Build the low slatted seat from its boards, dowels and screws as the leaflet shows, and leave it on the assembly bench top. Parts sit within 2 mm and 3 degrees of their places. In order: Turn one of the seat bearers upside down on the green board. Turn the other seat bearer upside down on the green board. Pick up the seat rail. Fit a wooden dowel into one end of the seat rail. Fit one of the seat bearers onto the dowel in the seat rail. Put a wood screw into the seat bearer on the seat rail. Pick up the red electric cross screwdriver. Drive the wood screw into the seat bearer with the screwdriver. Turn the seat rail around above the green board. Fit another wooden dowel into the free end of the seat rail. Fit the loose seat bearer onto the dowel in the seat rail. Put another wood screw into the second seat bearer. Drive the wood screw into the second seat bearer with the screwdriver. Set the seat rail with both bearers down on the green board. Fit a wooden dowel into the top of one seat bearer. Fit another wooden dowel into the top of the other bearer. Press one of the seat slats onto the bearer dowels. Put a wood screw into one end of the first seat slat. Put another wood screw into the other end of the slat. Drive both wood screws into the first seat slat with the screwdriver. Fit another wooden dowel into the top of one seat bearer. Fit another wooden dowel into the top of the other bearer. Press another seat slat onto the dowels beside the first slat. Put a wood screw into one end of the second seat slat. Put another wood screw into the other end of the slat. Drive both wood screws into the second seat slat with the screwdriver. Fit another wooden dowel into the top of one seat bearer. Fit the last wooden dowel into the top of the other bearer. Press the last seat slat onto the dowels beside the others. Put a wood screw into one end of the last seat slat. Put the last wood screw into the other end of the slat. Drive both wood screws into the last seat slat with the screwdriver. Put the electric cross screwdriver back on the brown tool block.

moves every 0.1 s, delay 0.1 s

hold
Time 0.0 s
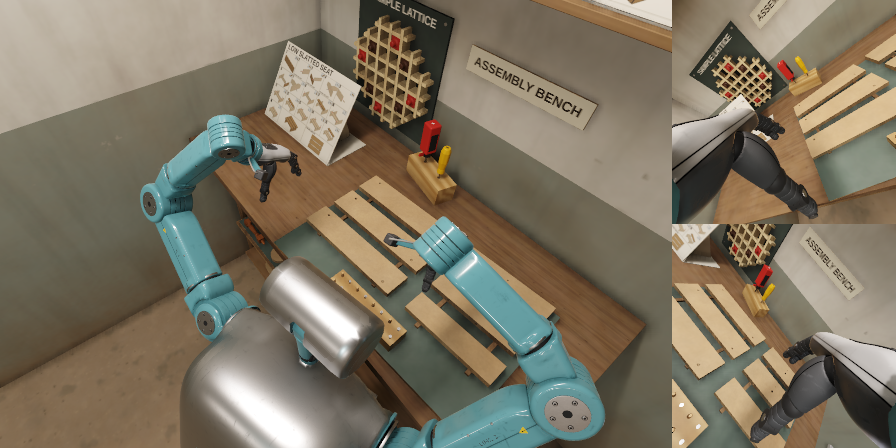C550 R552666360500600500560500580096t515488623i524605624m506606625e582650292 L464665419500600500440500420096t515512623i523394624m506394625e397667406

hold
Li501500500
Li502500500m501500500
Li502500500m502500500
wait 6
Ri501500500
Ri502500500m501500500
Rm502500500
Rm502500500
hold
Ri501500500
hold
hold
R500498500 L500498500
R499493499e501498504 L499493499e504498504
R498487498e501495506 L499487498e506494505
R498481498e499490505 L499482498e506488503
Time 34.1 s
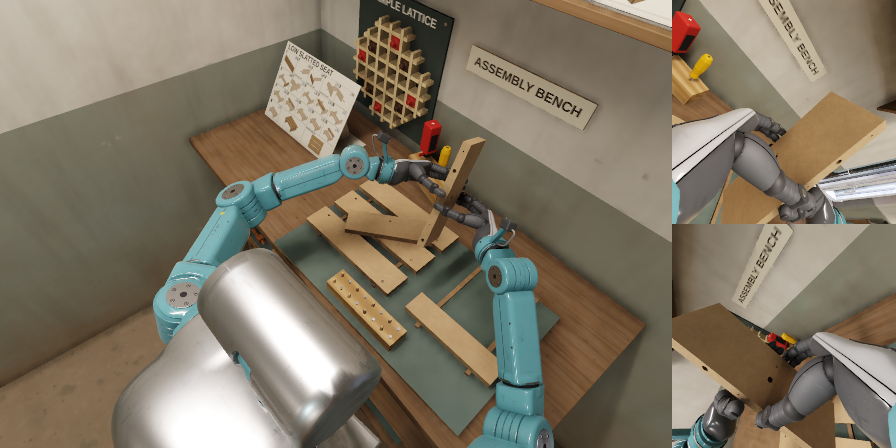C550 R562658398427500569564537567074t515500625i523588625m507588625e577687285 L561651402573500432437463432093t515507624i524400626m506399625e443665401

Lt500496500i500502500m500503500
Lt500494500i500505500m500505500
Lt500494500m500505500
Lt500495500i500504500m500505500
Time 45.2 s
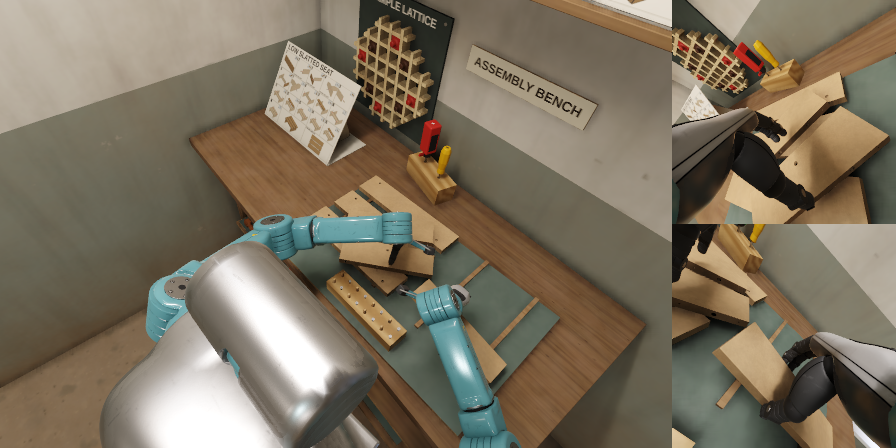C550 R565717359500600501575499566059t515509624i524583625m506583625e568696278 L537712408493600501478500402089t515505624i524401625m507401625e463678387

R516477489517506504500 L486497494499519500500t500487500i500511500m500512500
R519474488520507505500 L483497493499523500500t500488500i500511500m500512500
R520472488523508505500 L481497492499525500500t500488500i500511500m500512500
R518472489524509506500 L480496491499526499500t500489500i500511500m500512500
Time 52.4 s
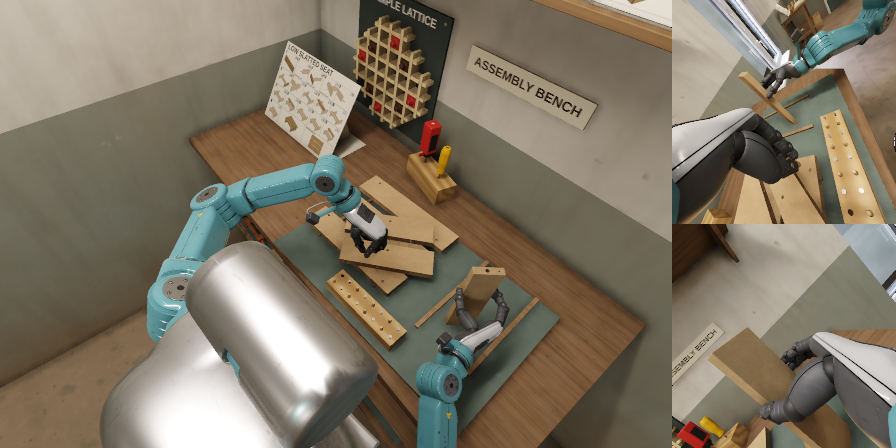C550 R578692359506500600600500494059t515509624i524583625m506583625e541721247 L521684384500600500407500536000t515464624i524451625m506449625e437662399

L542461481500494499500
L544463480500494499500
L545465480500493500500
L547467479500493500500
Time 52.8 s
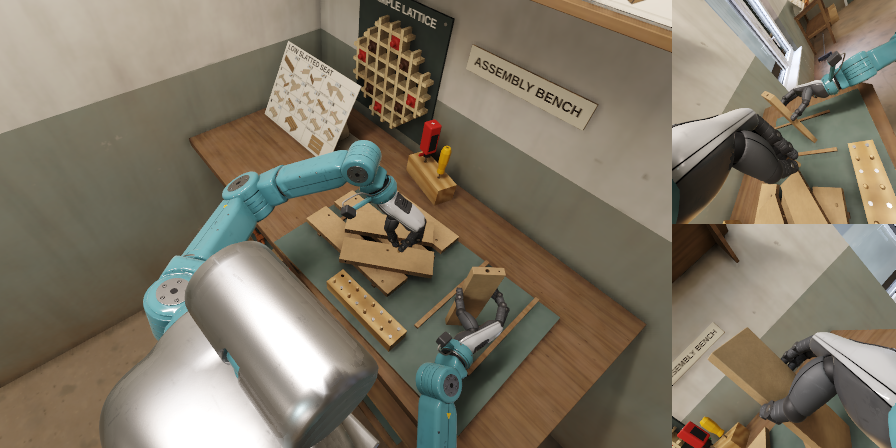C550 R578692359506500600600500494059t515509624i524583625m506583625e541721247 L537669377500600500404500529000t515464624i524451625m507449625e452655398

L547470478500493499500
L548474478501493499500
L547478479501493499500
L544485481500493499500
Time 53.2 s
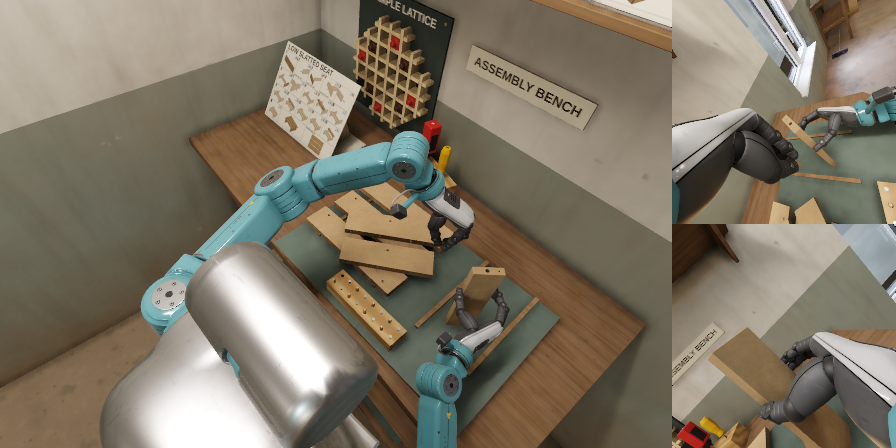C550 R578692359506500600600500494059t515509624i524583625m506583625e541721247 L556657368499600500402499519000t515464624i524451625m507449625e473643389

L540492483500493499500
L532502487501493499500
L524509490501494499500
L514514495
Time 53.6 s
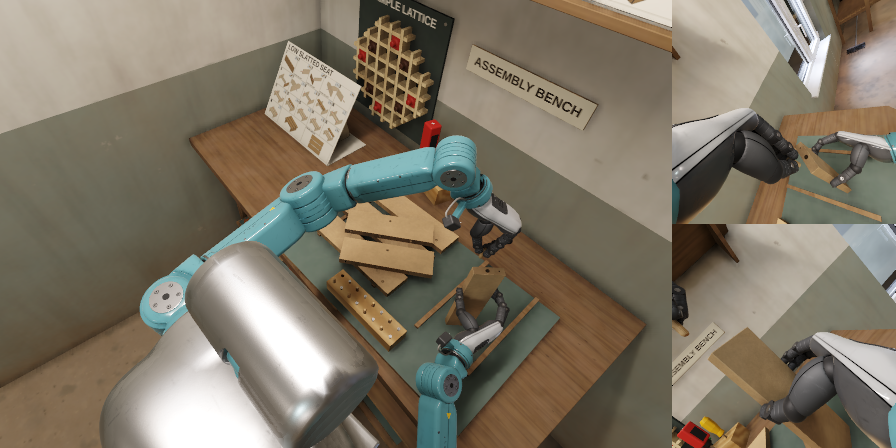C550 R578692359506500600600500494060t515509624i524583625m506583625e541721247 L573653361499600500400499509000t515464624i524451625m507449625e486636376

L505516499500499499500e500506502
L501511500
hold
hold
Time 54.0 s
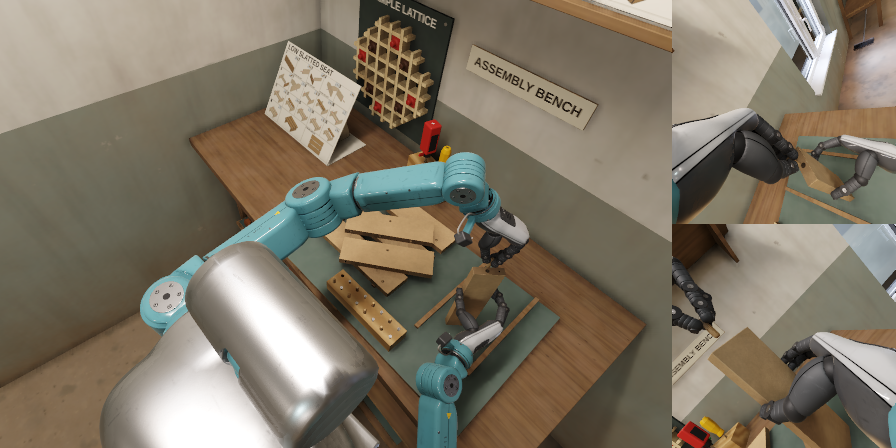C550 R578692359506500600600500494059t515509624i524583625m506583625e541721247 L577658359500600501400500506000t515464624i524451625m507449625e488638375

Rt505541491i498479497
hold
hold
hold
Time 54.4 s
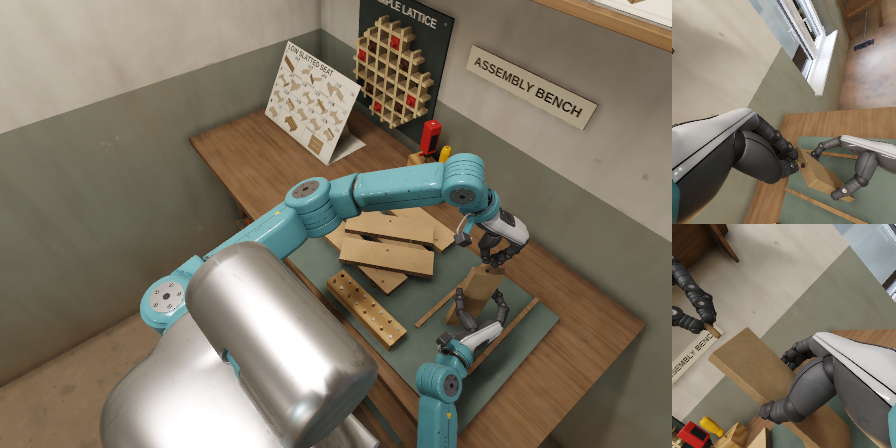C550 R578692359506500600600500494059t515509625i523583625m506583625e541721247 L577658359500600501400500506000t515464624i524451625m507449625e488638375

hold
hold
hold
L500501500
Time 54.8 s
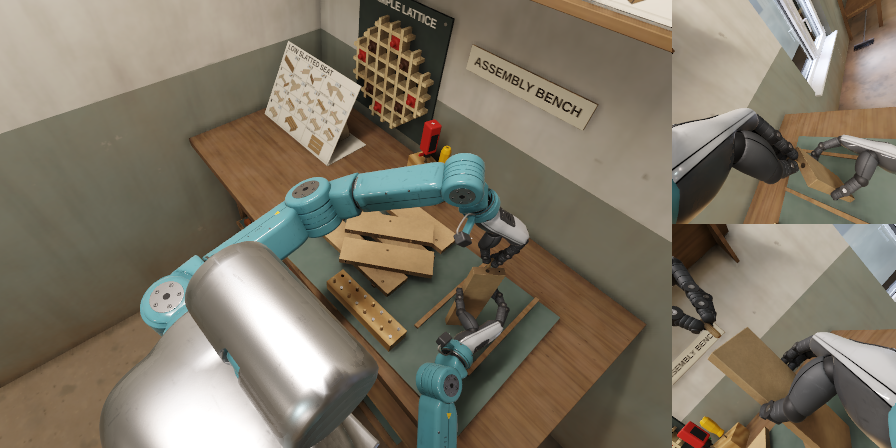C550 R578692359506500600600500494059t515509625i523583625m506583625e541721247 L577658359500600501400500506000t515464624i524451625m507449625e488638375

hold
hold
hold
hold
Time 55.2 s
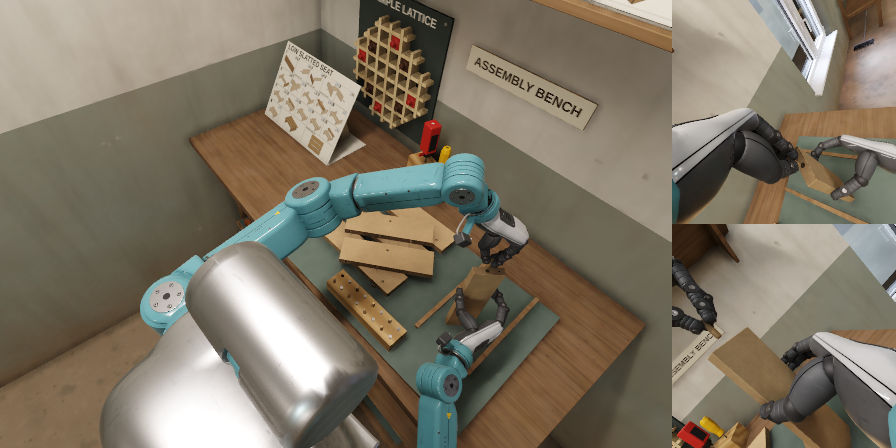C550 R578692359506500600600500494059t515509625i523583625m506583625e541721247 L577659359500600501400500506000t515464624i524451625m507449625e488639375

hold
L500504500500500499500
L501507499
L501507499
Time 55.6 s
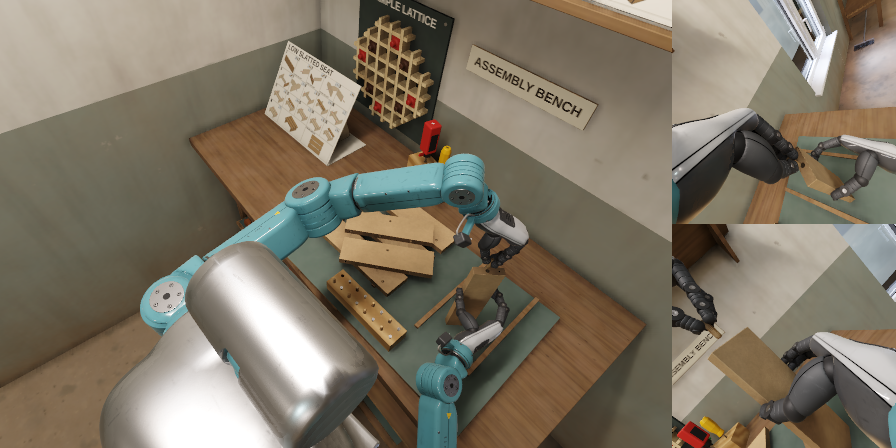C550 R578692359506500600600500494059t515509625i523583625m506583625e541721247 L577659359501600501400501506000t515464624i524451625m507449625e488639376

hold
hold
hold
hold
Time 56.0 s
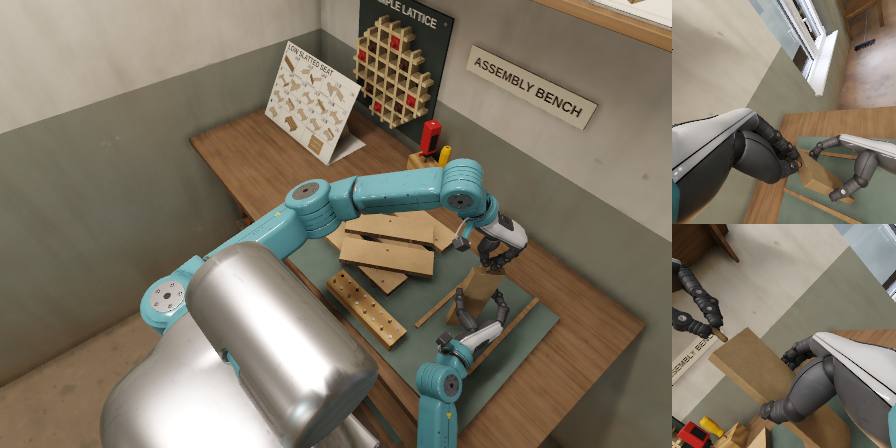C550 R578692359506500600600500494059t515509625i523583625m506583625e541721247 L577661359501600501400501506000t515464624i524451625m507449625e487640376

hold
hold
hold
hold
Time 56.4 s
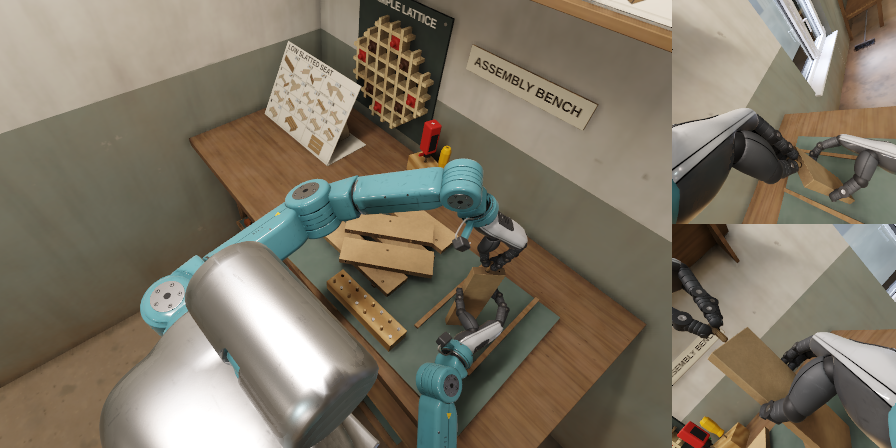C550 R578692359506500600600500494059t515509625i523583625m506583625e541721247 L577661359501600501400501506000t515464624i524451625m507449625e487640376

hold
hold
Rt504540491m500480496
hold
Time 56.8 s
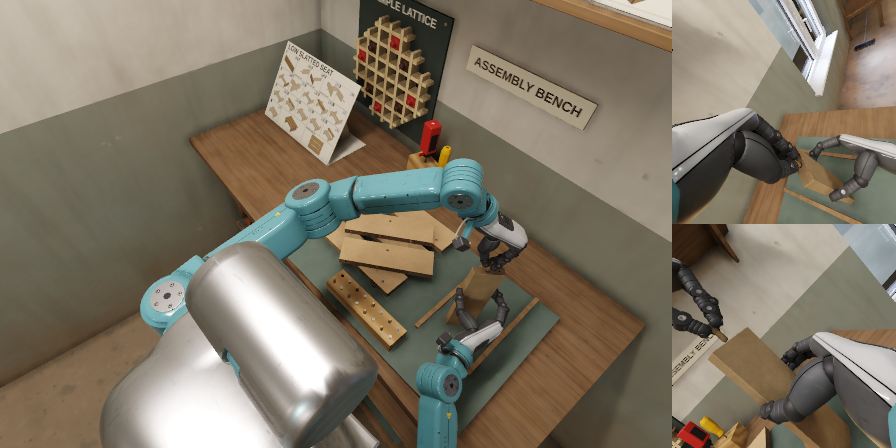C550 R578692359506500600600500494059t515509625i523583625m506583625e541721247 L577661359501600501400501506000t515464624i524451625m507449625e487640376

hold
hold
hold
hold
